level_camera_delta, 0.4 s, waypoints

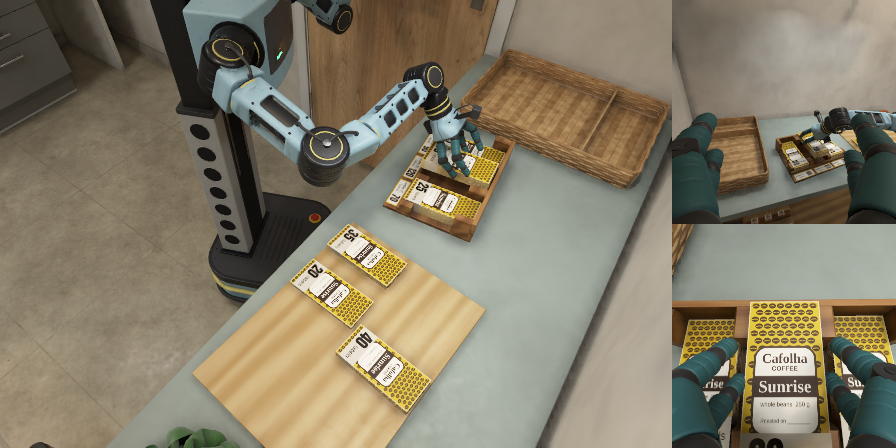R 307 774 799, 54 79 -30, -49 0 -87, 79, tips 19 -48 131, 19 48 131, -19 45 132, -19 -42 131. L 158 460 1256, 59 7 -80, -80 -5 -60, 112, tips 19 66 131, 19 -66 131, -19 -66 131, -19 66 131. Base. Camera 1687, 0 79 62, 100 0 0

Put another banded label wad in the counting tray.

R502538498500500500499t500500500i500500500m500489500r500512500 L500500500500500500500 B500500500
